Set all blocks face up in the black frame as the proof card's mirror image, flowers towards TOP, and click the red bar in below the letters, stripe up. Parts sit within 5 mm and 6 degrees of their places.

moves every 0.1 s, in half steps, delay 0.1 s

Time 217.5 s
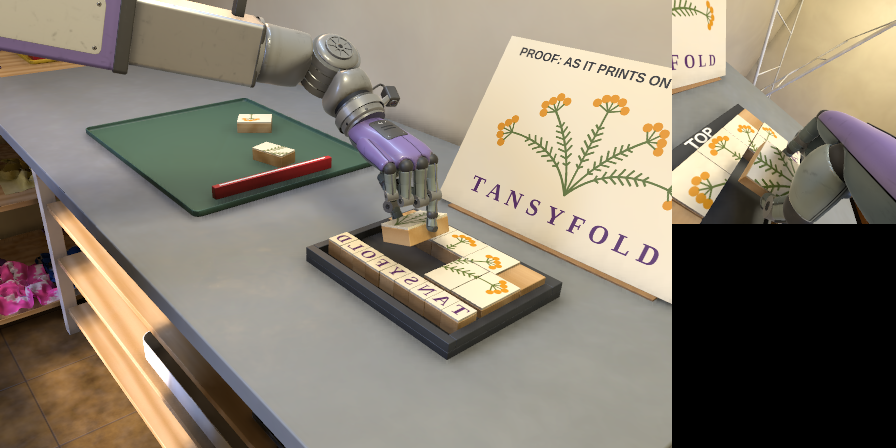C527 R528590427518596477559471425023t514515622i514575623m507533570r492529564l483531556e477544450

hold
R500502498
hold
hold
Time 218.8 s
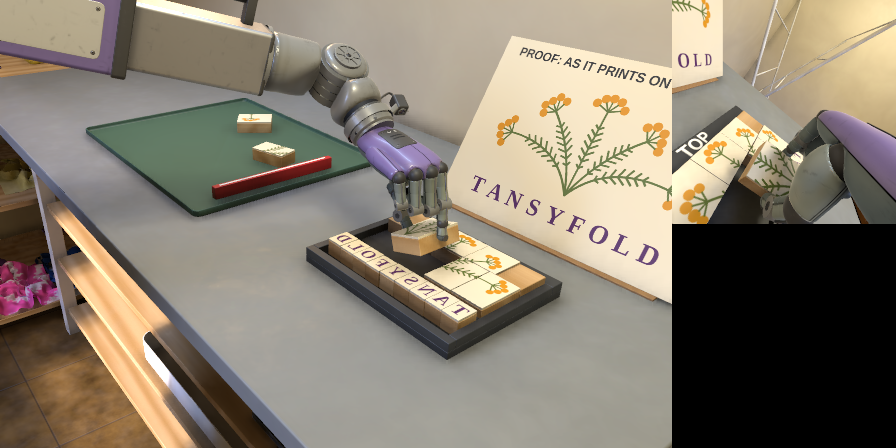C527 R530592426518595477558470424023t514515622i514575623m507533570r492529564l483531556e478545449

R500510498
R500510498
R500508498
R500510498
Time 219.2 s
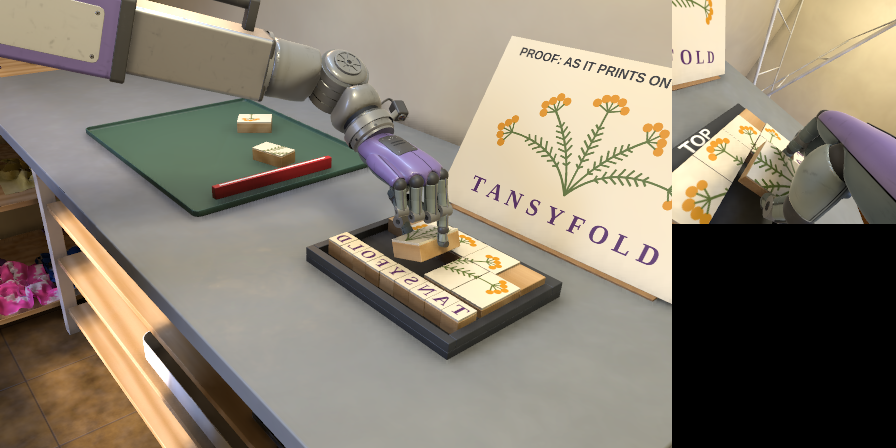C527 R530594425518595477559470425023t514515622i514575623m507533570r492529564l483531556e478547449

R500510498
R502508500
R504504503
R504504503
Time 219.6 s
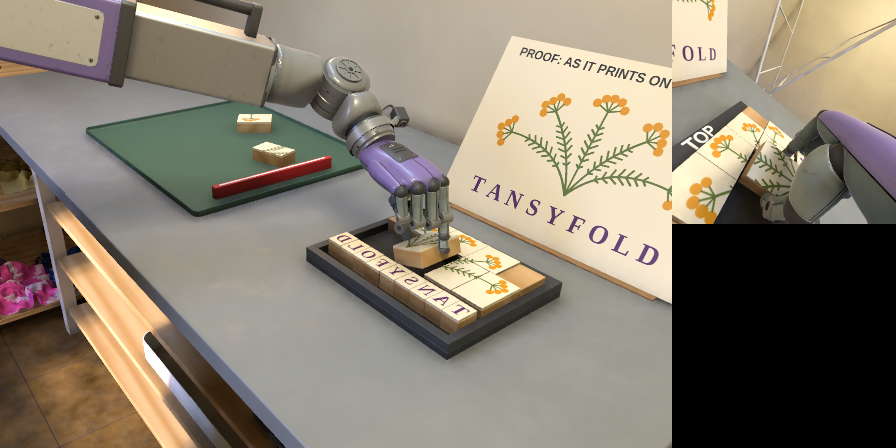C527 R531596426518595477559470425023t514515622i514575623m507533570r492529564l483531556e479549449

R502508500
R500510498
R500510498
R501508496
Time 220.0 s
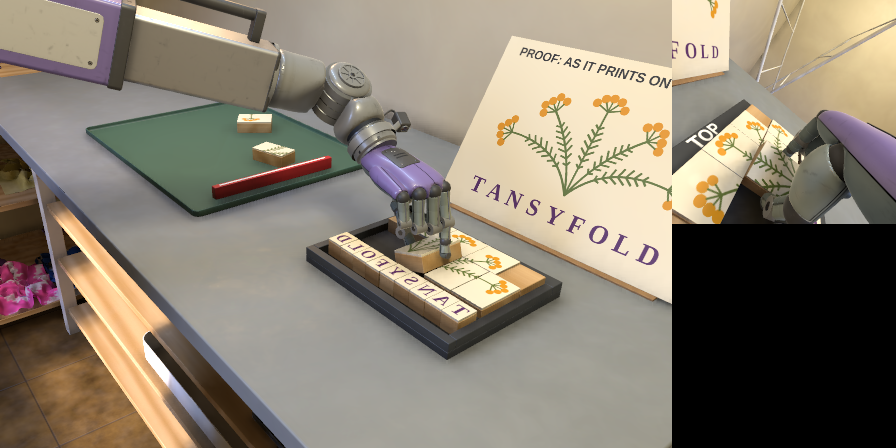C527 R531598426518595477559470425023t514515622i514575623m507533570r492529564l483531556e479551449

R501508494t500513498i502487499
R501506494t500505500i501495500r500500499
Rt500499500i500501500r500500499
Rr499500500
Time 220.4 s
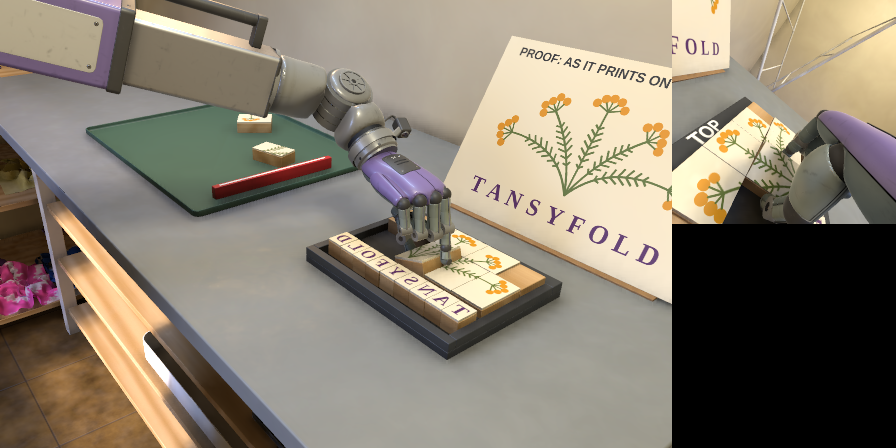C527 R531599425518596477559470425025t514514622i515575623m507533570r492529564l483531556e480552449

Ri500501500r499500500
Rt500500499i500501500r500500499
Rt500498500i500503500r500500499
Rt500494500i500507500m500500503r500500503l500500502
Rt500491500i500511500m500501508r500501505l500500504
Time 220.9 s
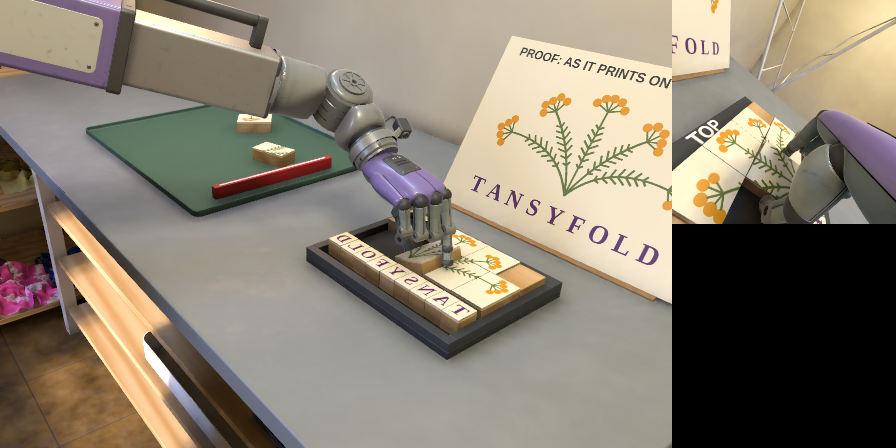C527 R531600425518596477559470425030t514511622i515579623m507533570r492529565l483531557e480552448

Rm500500509r500501505l500500509
Rt500498500m500502511l500501510
Rt500502500m500503509r499502508l500501506
R500492498t500504500m500503507l499502504
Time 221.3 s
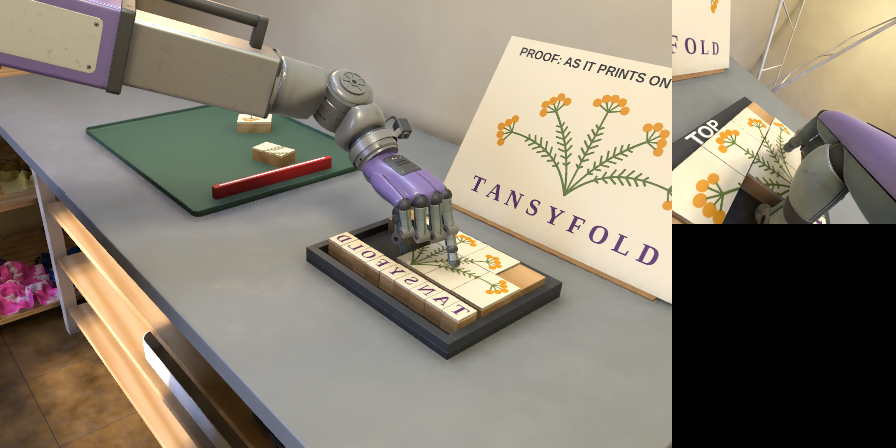C527 R531600425518595477559470425041t515505622i515587622m507534582r492530572l482532566e480552448

R498484500r499500505l500501502
R495476503500496500500m500501502r500501502l500501502
R491470513502492500500t500499500i500499500r500500502l500500504
R482472529504484501500t500502500i500496500l500500503
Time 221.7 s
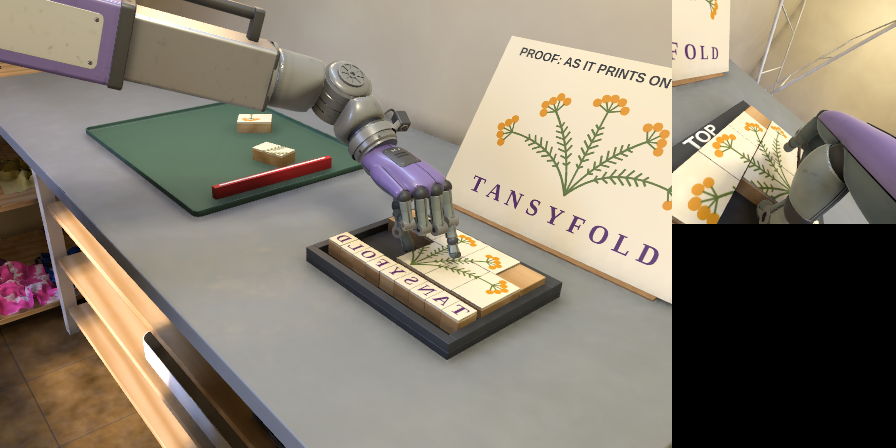C527 R531595426519596478561471426039t514508622i515587622m507536586r491531577l482533569e478548448

R468480549504474503500t500503500i500495500
R455488568503462505500i500495500
R448494583505454505500t500503500r500500499
R442498594507448507500
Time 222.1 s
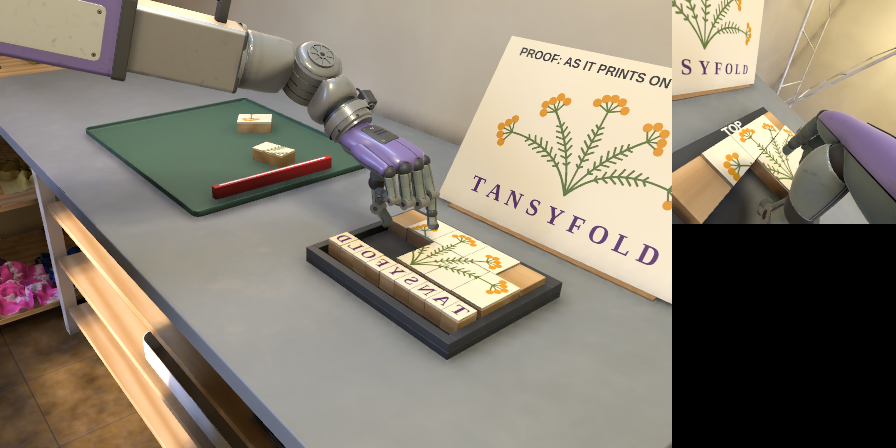C527 R523593440521597485578474443033t515510622i515582623m507536586r491531579l482532570e466544452

R437498599506444509500t500502500
R436498603504442509500t501502500
R438498602504442509500t501500500i500498500
R438500604504442511500t500501500i500499500
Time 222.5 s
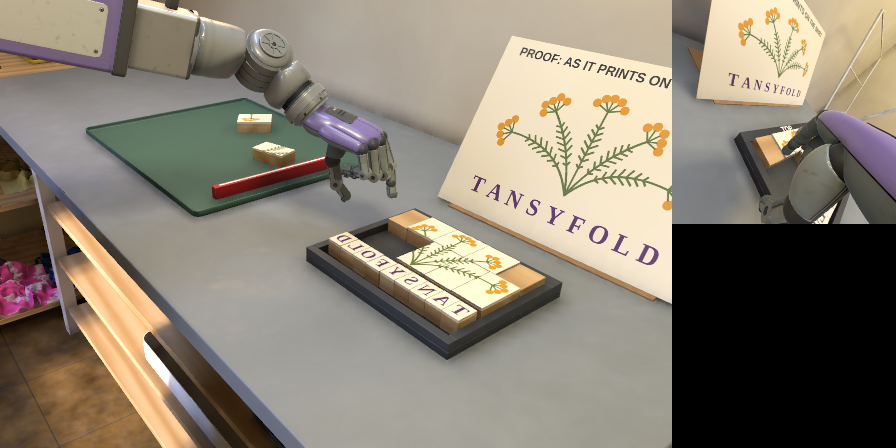C527 R510592461519598495596481478031t515513622i515581623m507536586r491531578l482532570e451542456

R438500604504440511500t500501500
R438500604502440511500
R438498604502442511500t500501500
R438498606500442510500
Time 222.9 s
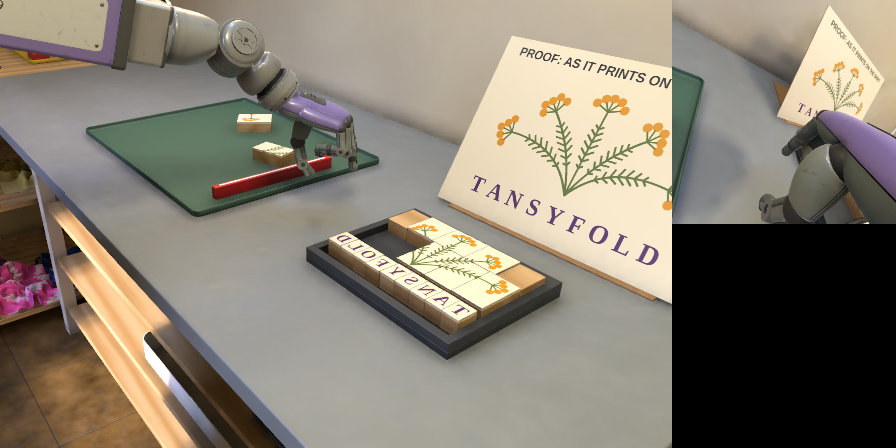C527 R497593483512599501597488519030t515514622i515580623m507536586r491531578l482532570e443539462

R438498606500442510500
R440498606498442510500
R440500606498442510500
R444500597498446510500
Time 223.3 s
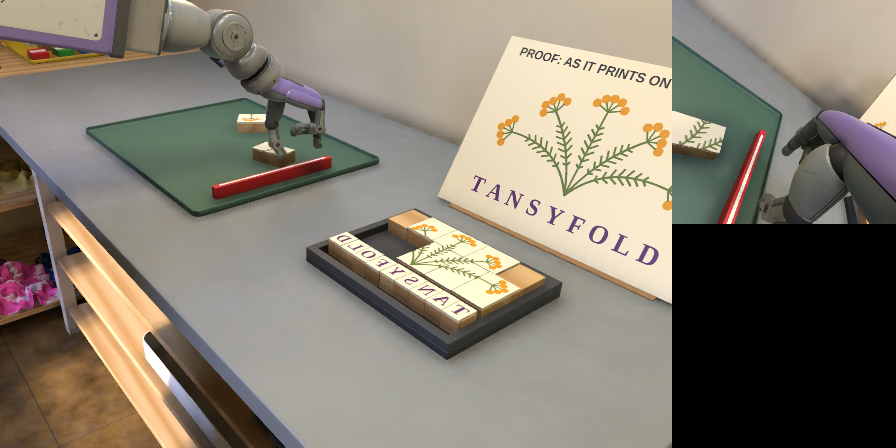C527 R484593505505600502582494557029t515514622i515580623m507536586r491531578l482532570e440538472

R450500586496452507500
R462504568499462506500
R471512551499472506500
R481518533499480504500
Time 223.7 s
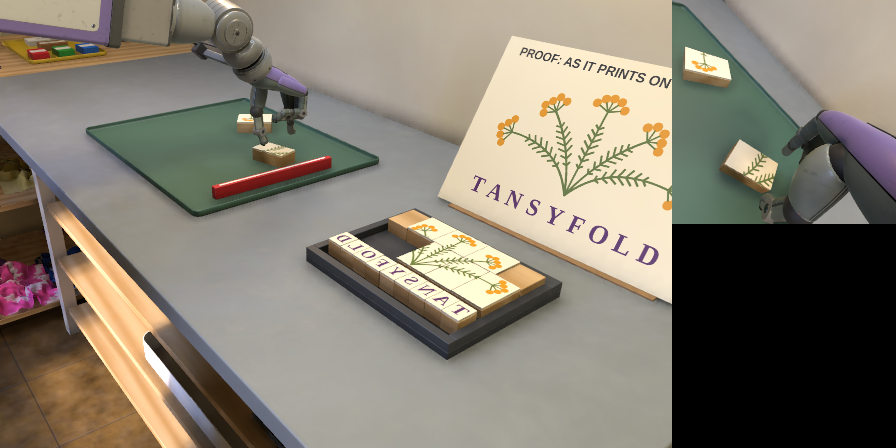C527 R475594520501600500563499577029t515514622i515580623m507536586r491531578l482532570e441538481

R488516520500488502500
R494508509
R498502502502498502500
hold
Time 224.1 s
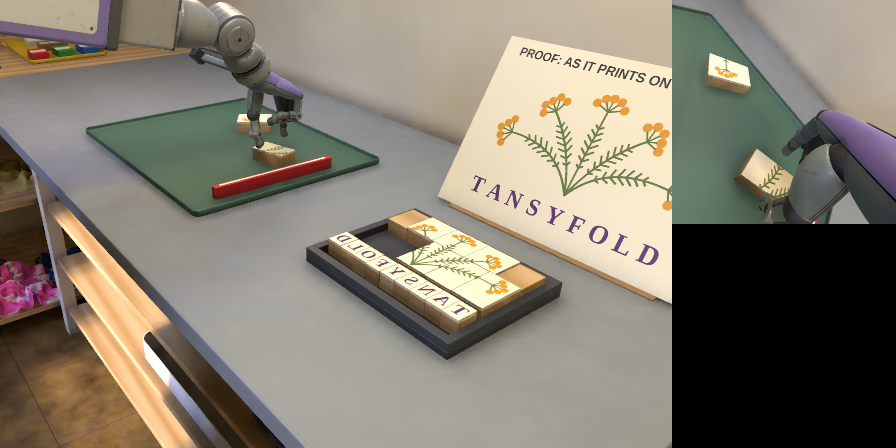C527 R473596523500600500559500581029t515514622i515580623m507536586r491531578l482532570e441540483

hold
hold
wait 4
R502510498
R504520499
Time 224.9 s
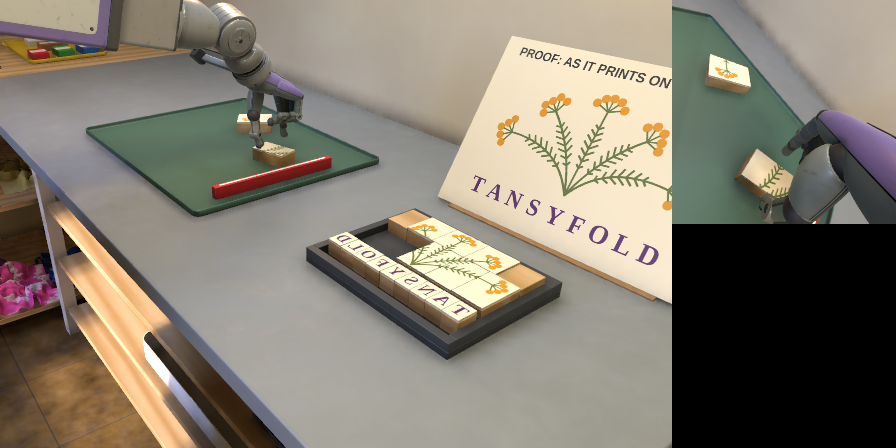C527 R473596523500600500559500581029t515514622i515580623m507536586r491531578l482532570e442540483

R504524499
R500522498t500501500i500496500
R498518498t500505500i500493500
R498514500t500508500
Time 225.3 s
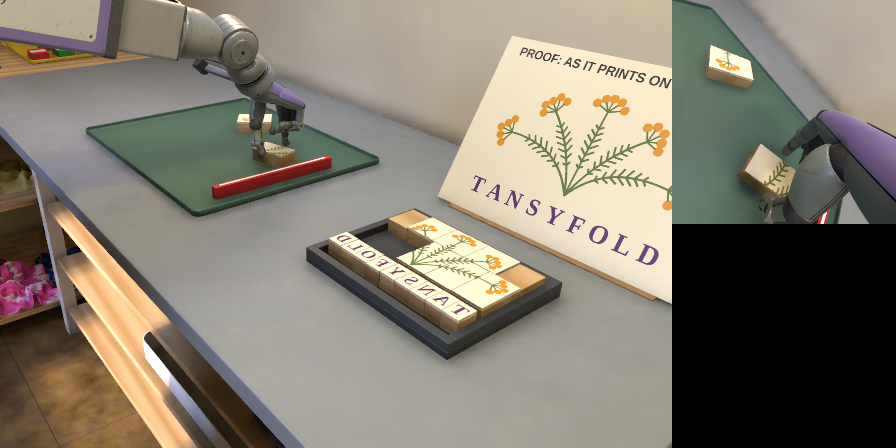C527 R474602523500600500559500581028t515514622i515579623m507536586r491531578l482532570e442545483

R500506500t500511500i500495500
hold
Rt500498500
hold
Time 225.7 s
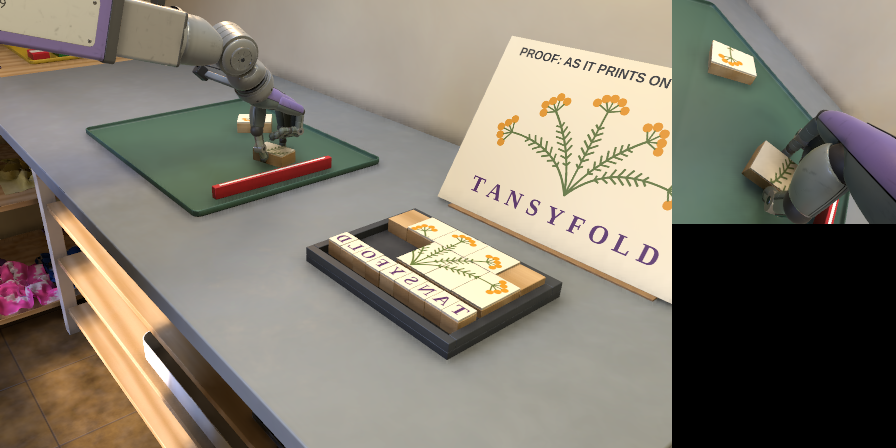C527 R474603523500600500559500581018t515522622i515574623m507536586r491531578l482532570e442545483

Rt501501498i501492499m500499497r500499497l501499498
Rt501508498i501489499m500498496r500499496l502499496
Rt501512498i501488499m500498496r500499496
Rt500512498m500498496r500499496l502499496
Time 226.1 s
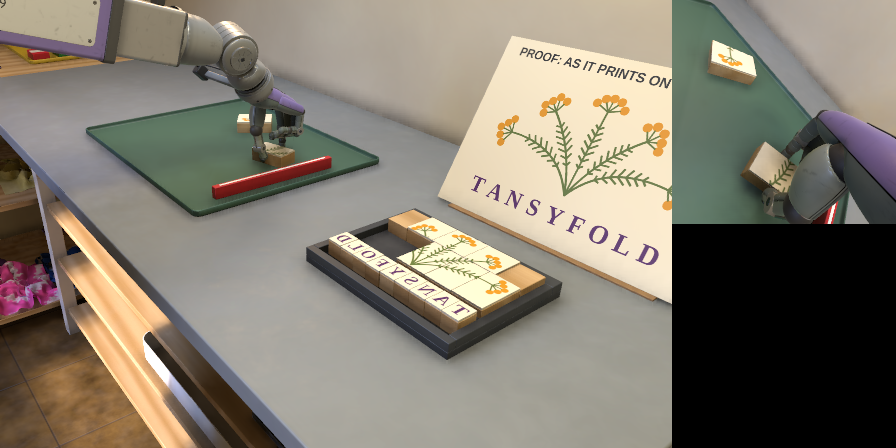C527 R474603523500600500559500581018t515520622i515571623m507535583r492530576l483532567e442545483

Ri501489499m500498496r500499496l501499496
Ri501488498m500499496r500499496
Rt501512497m500499496r500499496l501499496
Rm500499496r500499496l501500496
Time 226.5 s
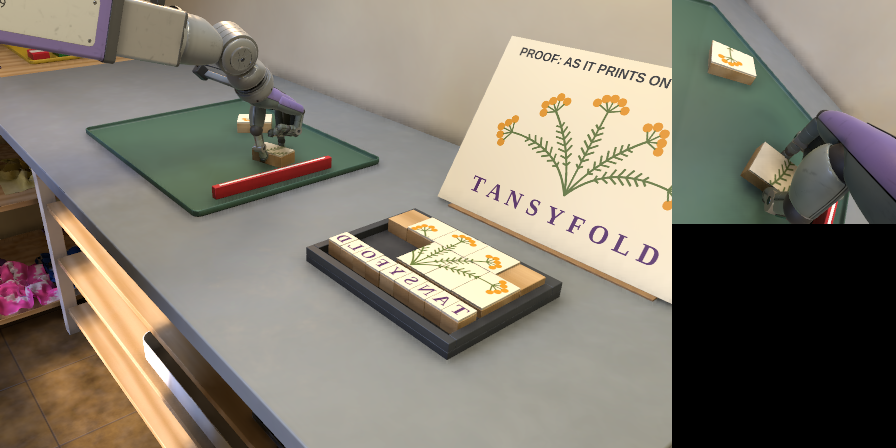C527 R474603523500600500559500581016t515521622i515570623m507533578r492529571l484530562e442545483

Rm500499496r500499496
Rm500499496r500499496
R500496498m500499496r500499496l500500498
R500492498
R500482498m500500497r500500497l500501499
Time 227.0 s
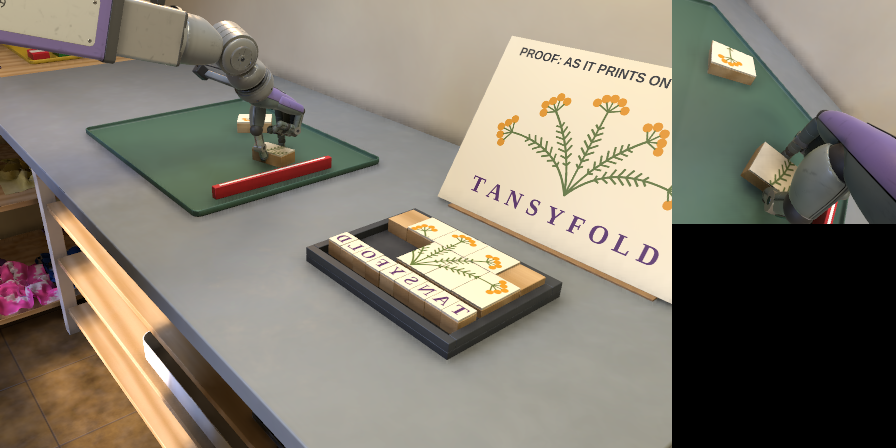C527 R474602523500600500559500581015t515521622i515570623m507532572r492528567l483530558e442545483

R501470496
R502464492500498500500
R505460485498496500500
R516462471498488502500m500501499r500501498
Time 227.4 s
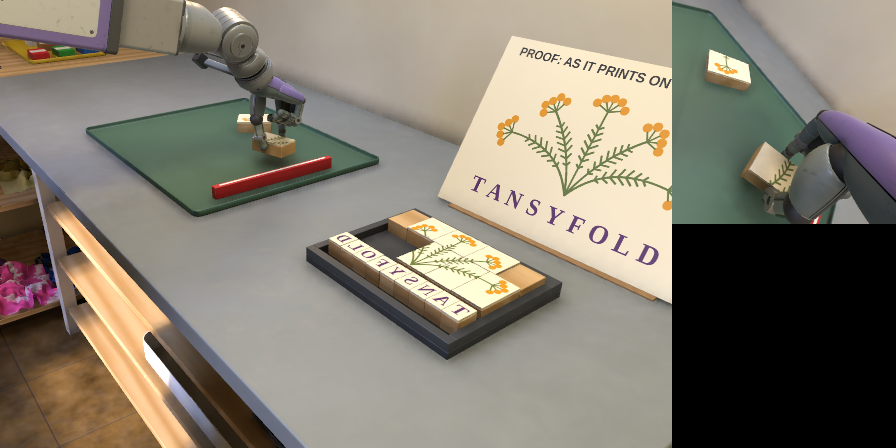C527 R475596522500600500558500582015t515521622i515570623m507532571r492528566l483531557e443539482

R526468450495480503500
R541474429495470505500
R551478410493462505500
R558484397491458504500
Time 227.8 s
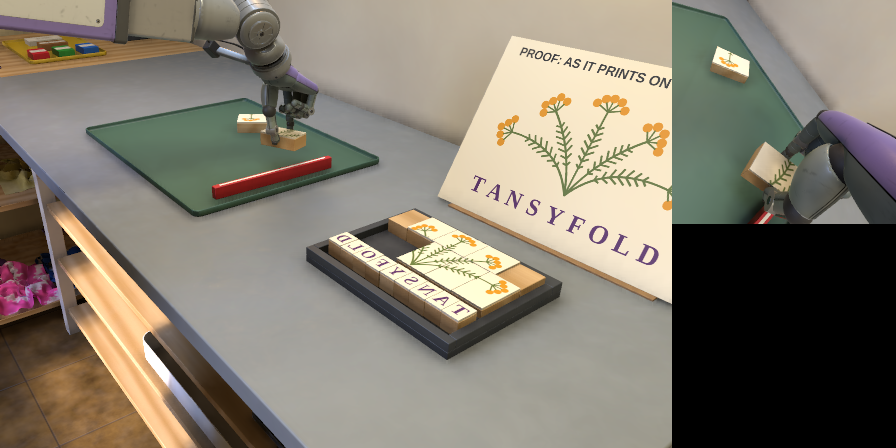C527 R482590508498600496540505592016t515521622i515570623m507533570r492529565l483531557e454534471

R559494392489456504500
R562498388487454503500
R561500390487454502500
R559498392487454502500
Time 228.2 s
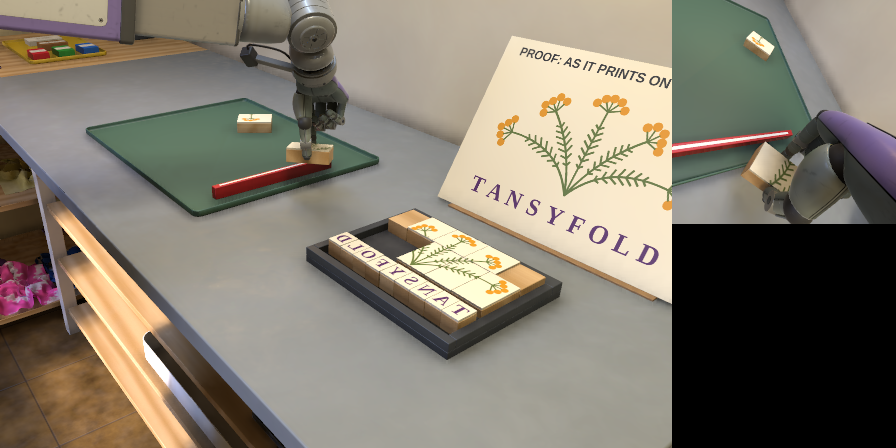C527 R494589486499599488509512599016t515521622i515570623m507533570r492529565l483531557e473532456

R559500390487454502500
R559500390488454500500
R560500388488454498500
R559498390486454497500t500511498i502488498r500500498
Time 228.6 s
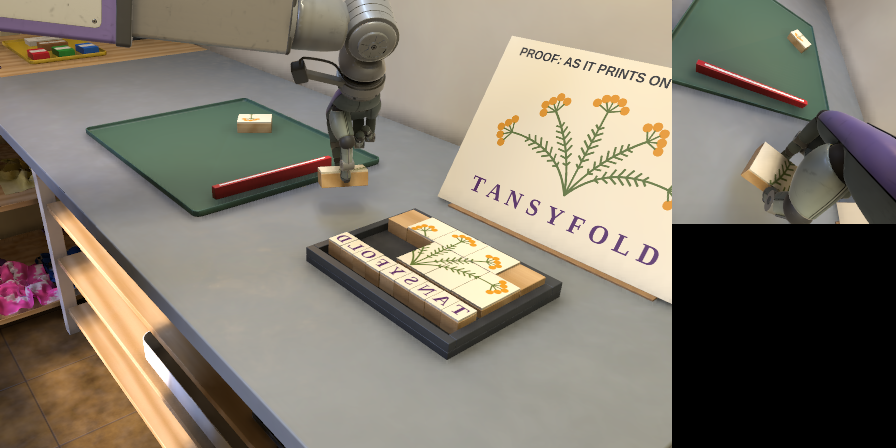C527 R507590463505598481477519595016t515521622i515571623m507533570r492529565l483531557e490531442

R559498390486454497500
R553500401488458498500
R544500413491464496500
R534504431491472496500
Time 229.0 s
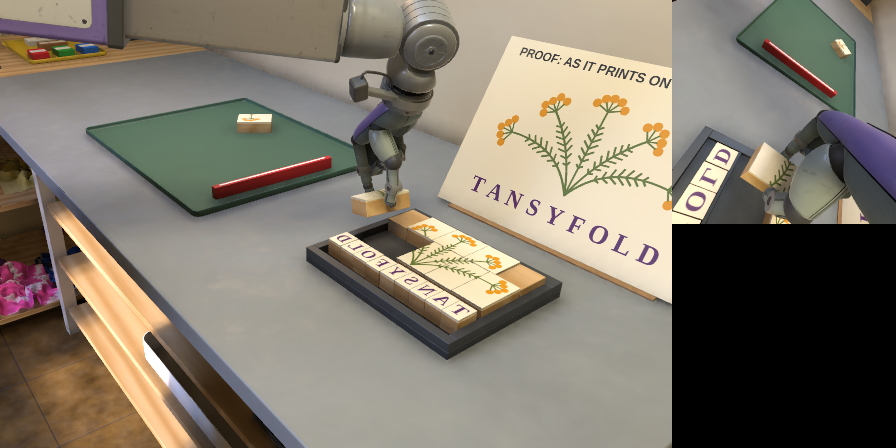C527 R518590443514596477450526583016t514520622i515570623m507533570r492529564l483531557e503530430

R524508450493478496500
R515512468495486497500
R508512481
R504506493498498500500
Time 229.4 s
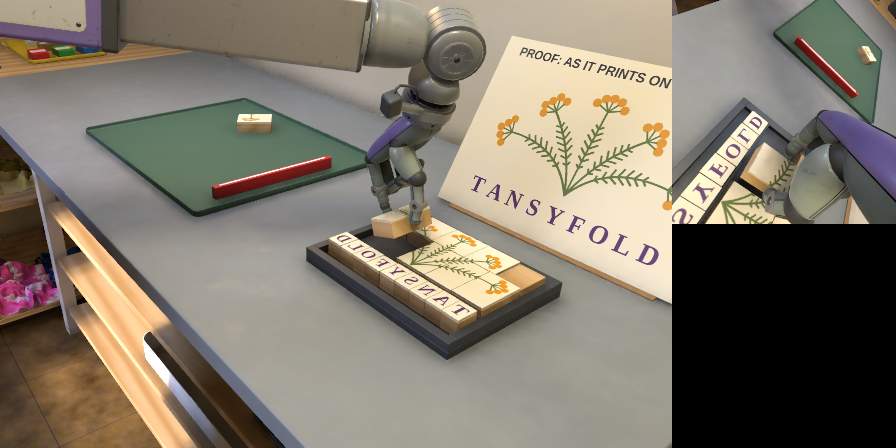C527 R522592435518595476442530576016t514520622i515570623m507533570r492529564l483531557e507532426

hold
R500498500
hold
R498500500
R496502501
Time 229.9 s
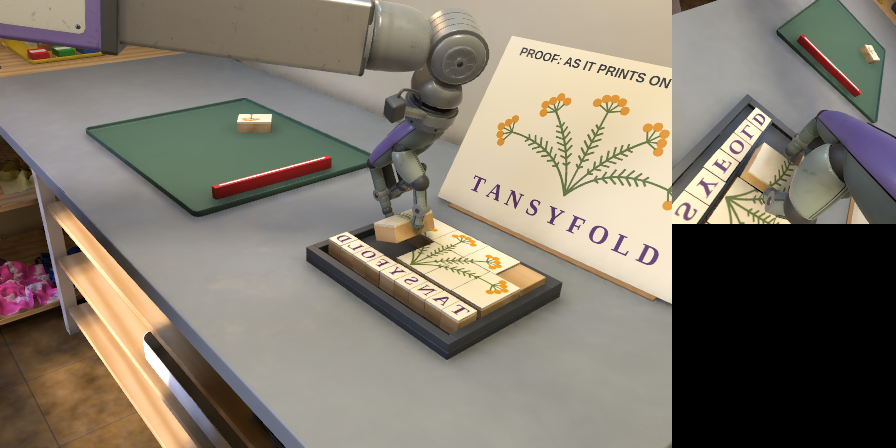C527 R523592434518595476442530575016t514520622i515570623m507533570r492529564l483531557e508533426

R495506505498502498500t502512497i501489498
R495506505499504496500
R495508505499504496500
R495508503
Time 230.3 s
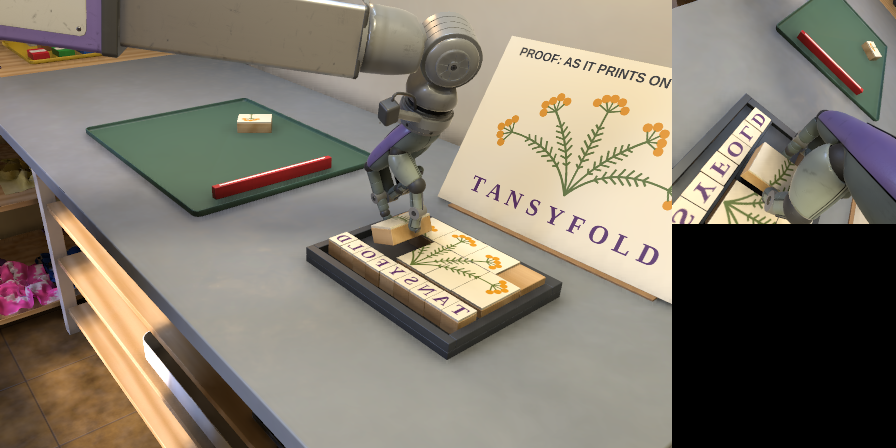C527 R522594435520595475444532576016t515521622i515570623m507533570r492529564l483531557e506534427

R498510502
R500510500
R502508500
R504506501
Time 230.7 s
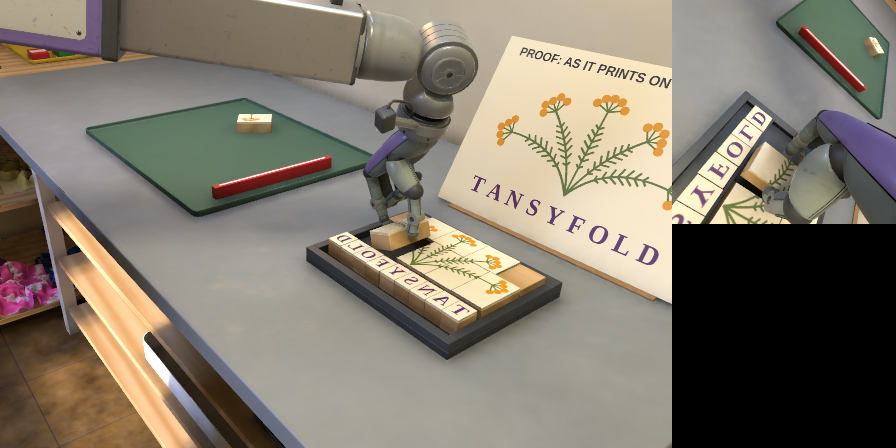C527 R522596436520595474444532576016t515521622i515570623m507533570r492529564l483531557e506536427

R504504501
R502506500
R500508498
R500510498
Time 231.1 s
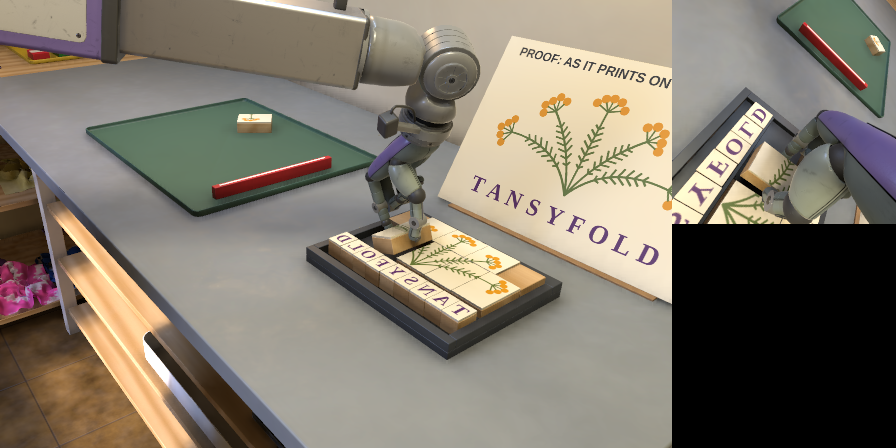C527 R523598436520595474444532576016t516521622i515570623m507533570r492529564l483531557e507537427

R503510496
R503508495
R503504495t500507499i501493499r500500499
R501502496t500501500i500499500r500500499
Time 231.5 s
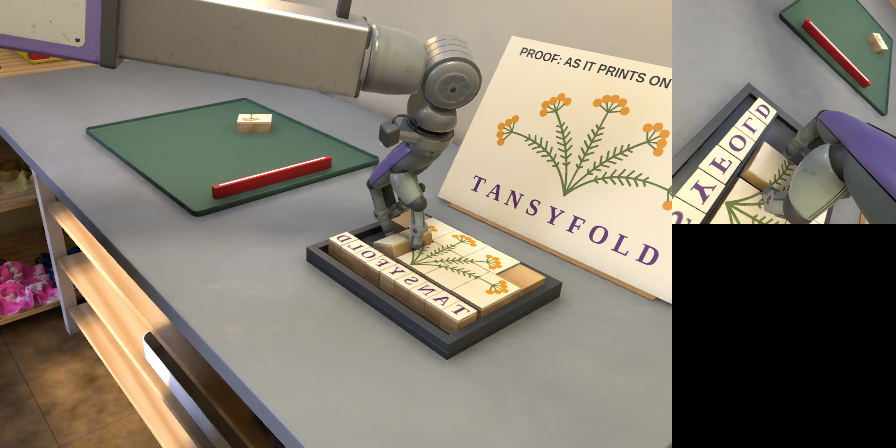C527 R523600435520595474444532576016t515521622i515571623m507533570r492529564l483531557e507539427

Rt500499500i500501500r499500500l500500499
Rr499500500l500500499
Rt500499500r500500499l500500501
Rt500499500i500501500r501500500l500500501
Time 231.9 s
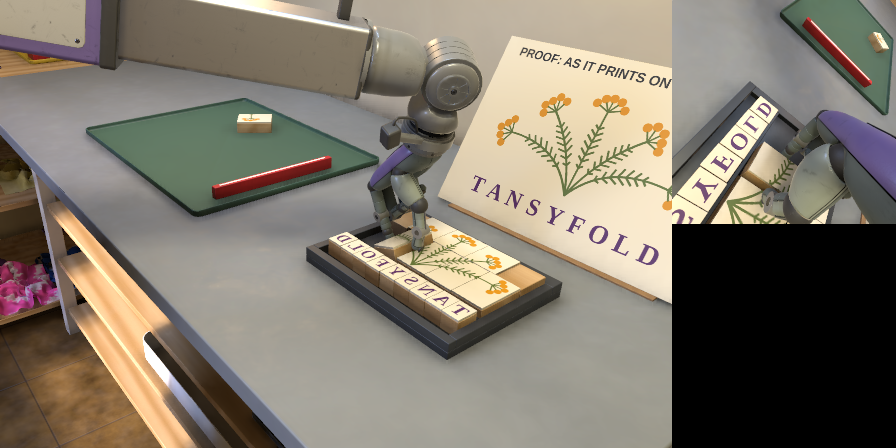C527 R524600435520595474444532576018t515519622i515572623m507533570r492528564l483531556e507539427

Rt500495500i500504500
Rt500493500i500509500m500502505r500501506l500499505
Rm499501511l500499507
Rt500497500m499501511l500500506
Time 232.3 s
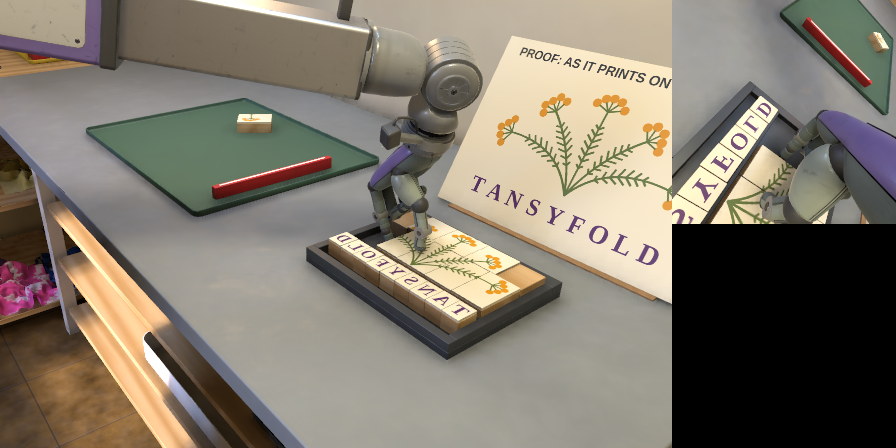C527 R524600435520595474444532576029t515513622i515580623m507534574r493529569l483530560e507539427

Rm499502511r499502508l500501507
Rm500502507l500501506
Ri500501500m500501503r499501506l500501503
R498498500m500501503r499501503l500501502
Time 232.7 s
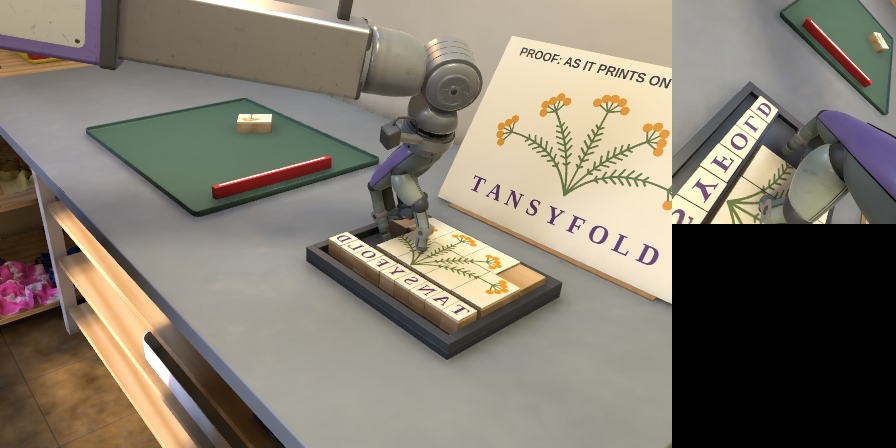C527 R524600435520595474444532576031t515513622i515582623m506535585r492531577l482531567e507539427

Rl500501502
Rl500501504
R498498500
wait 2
R498492500
R498484500
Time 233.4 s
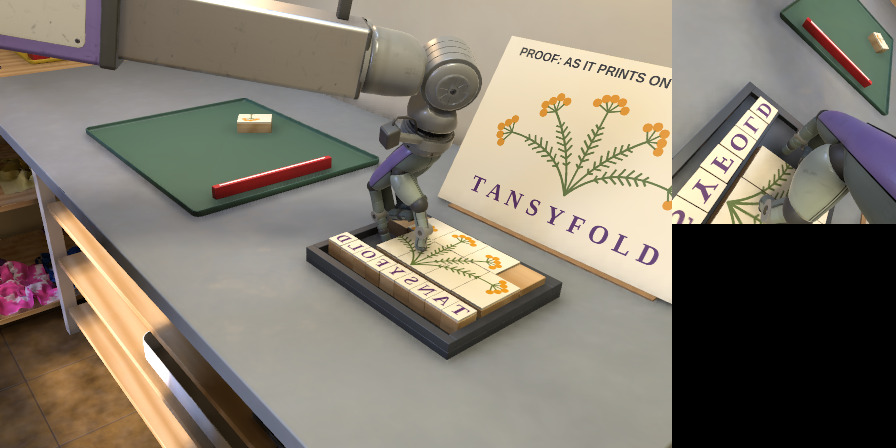C527 R523600435520595474444532576032t515513622i515582623m506536587r491532579l482532570e507539427

R497474505
R493468513502502500500t500499500
R483470533502506500500t500496500i500504500
R472476556504508503500t500495500i500505500
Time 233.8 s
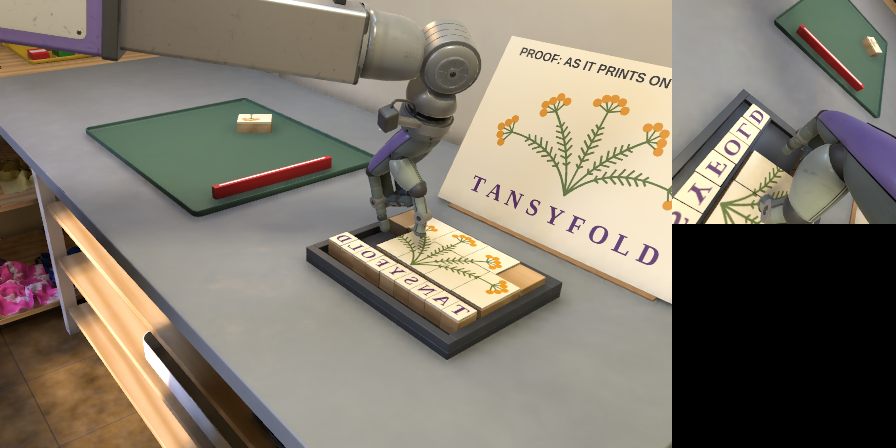C527 R522594438519595475445532578033t515512622i515583623m506536587r491532579l482532570e506534429

R462484578505510503500
R455494593505512503500
R448498606507514504500
R447498612507514506500
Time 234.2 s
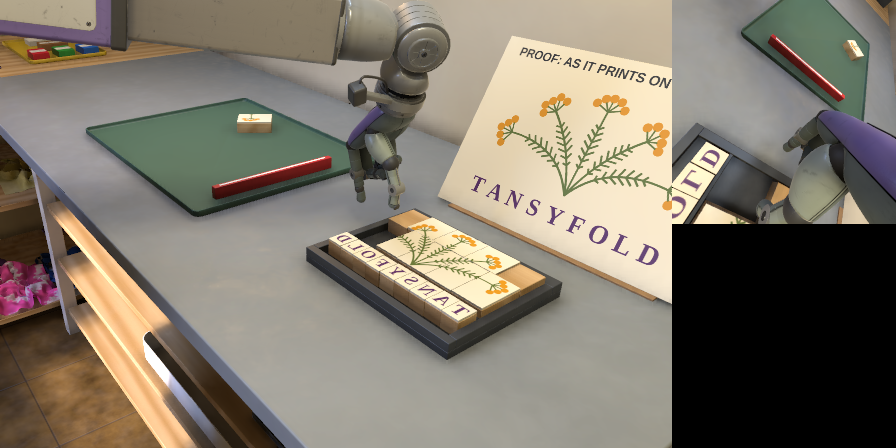C527 R513593457515596477451528583039t515508622i516587623m506536587r491532579l482532570e498533443

R446498616509514506500
R444498615509514504500
R444498613509514504500
R444500613509514504500
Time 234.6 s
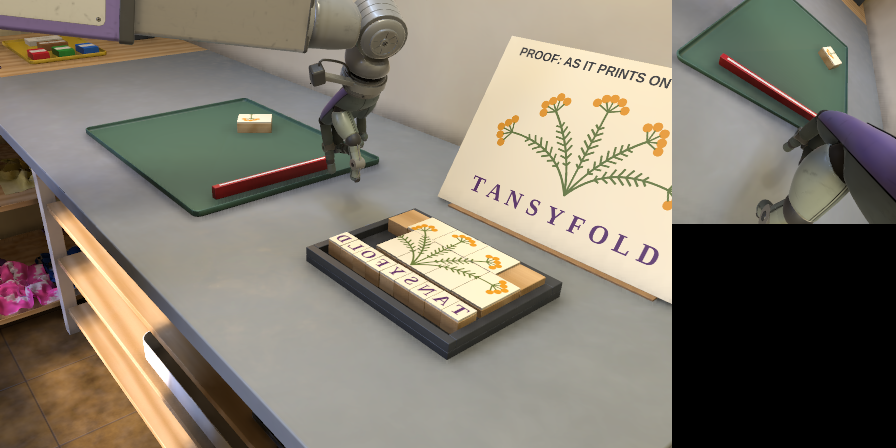C527 R501592481510598480459522589039t515508622i516587623m506536587r491532579l482532570e488533460

R444500613509516504500
R444498613509516504500
R444498615510514502500
R444500617510514502500
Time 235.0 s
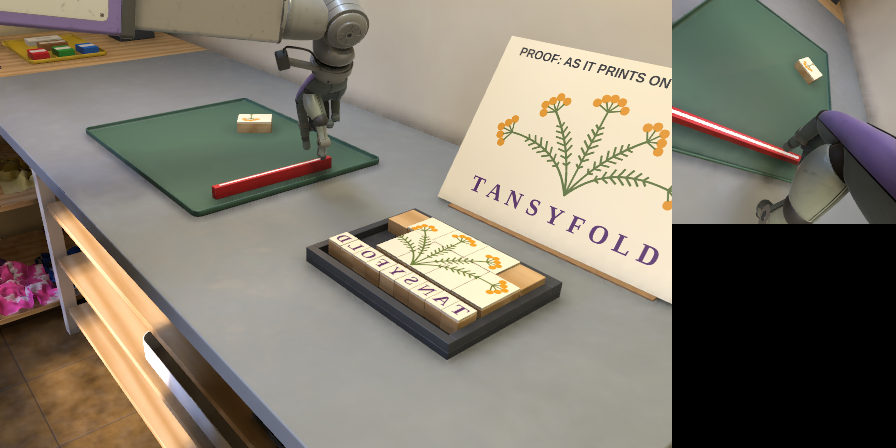C527 R490592506505599485469516594039t515508622i516587623m506536587r491532579l482532570e477534477

R444500615510516502500
R444498615512516502500
R444498613512514502500
R444498613510514502500
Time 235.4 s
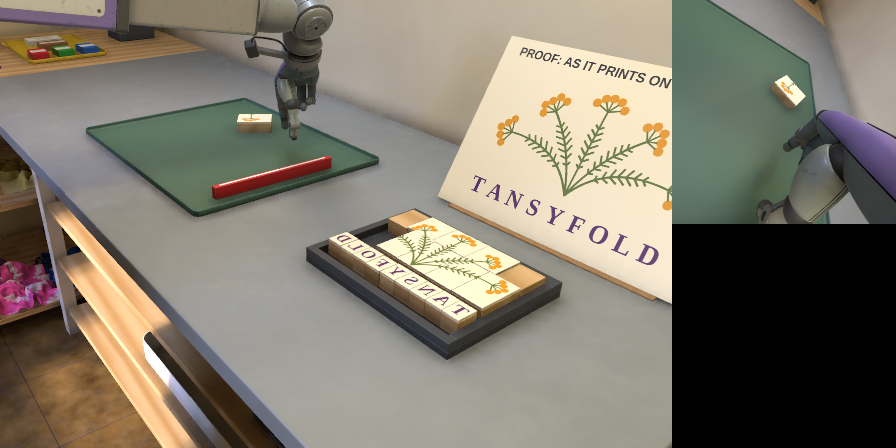C527 R478593530502599490479510597039t515508622i516587623m506536587r491532579l482532570e466535494

R444498615510514502500
R444498613510516502500
R450498604510514500500
R455498591510512500500
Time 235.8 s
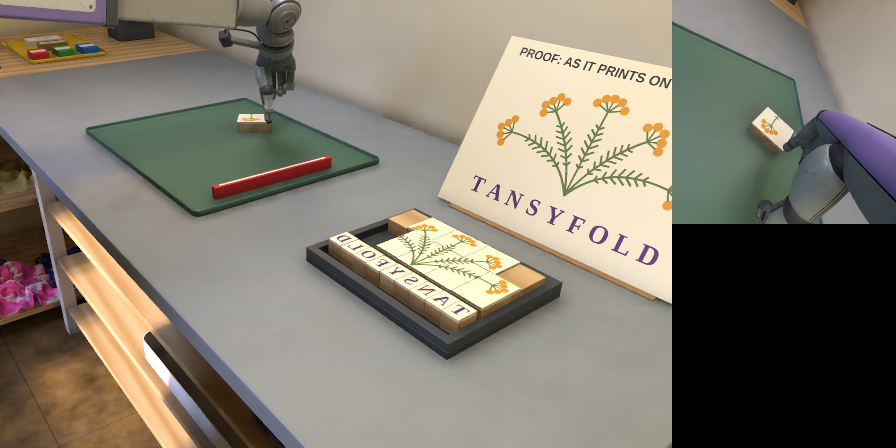C527 R467593554500600495489505599039t515508622i516587623m506536587r491532579l482532570e456537511

R465506572508510500500
R475514552506508499500
R483516533
R490514520504502501500
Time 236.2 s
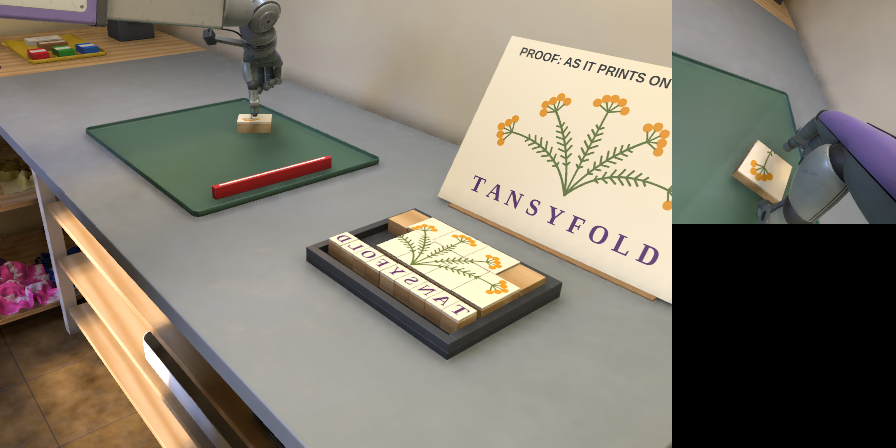C527 R461595566500600499495501600039t515508622i516587623m506536587r491532579l482532570e449540520

R496508507
hold
hold
hold
hold
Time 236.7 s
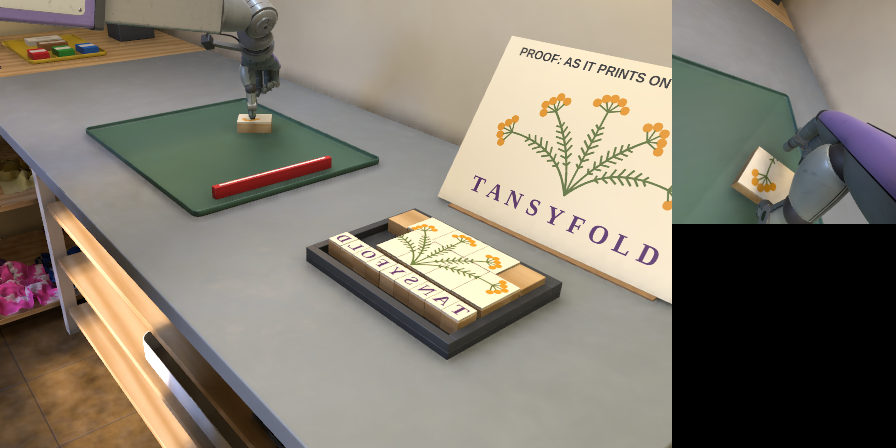C527 R460596568500600500495500600039t515508622i516587623m506536587r491532579l482532570e449541521

hold
R503496496
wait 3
R498508498
R498518498
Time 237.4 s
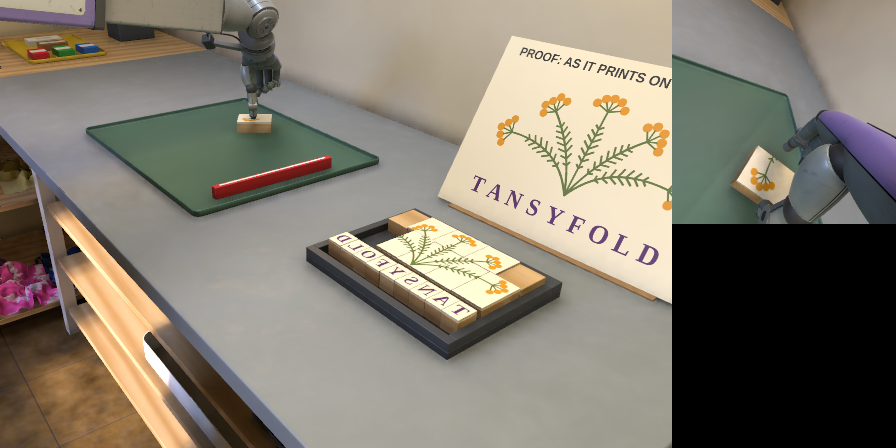C527 R460597567500600500495500600039t515508622i516587623m506536587r491532579l482532570e449541521

R500524498
R500522498t500501500i500499500
R500518498t500505500i500495500
R498512498t500508500i500492500
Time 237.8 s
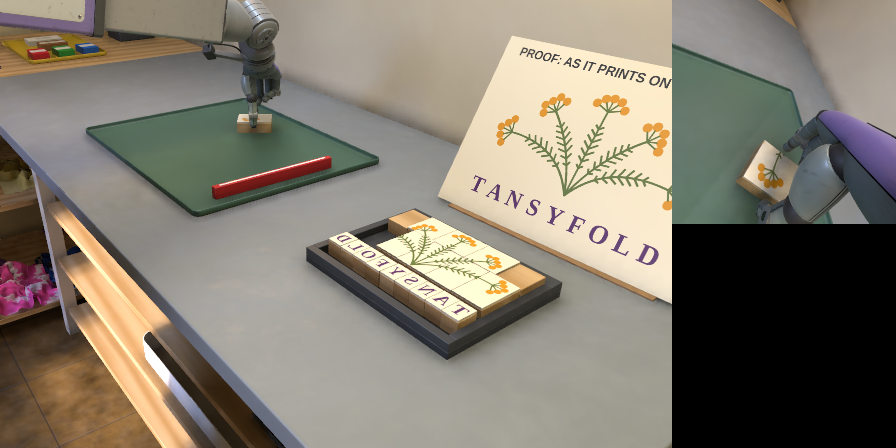C527 R460602568500600500495500600037t515509622i516586623m506536587r491532579l482532570e450546521

Rt500510500i500491500
R500500498i499493500
Rt500499500i500498500
Ri500493500m500500499r500499498l500500499
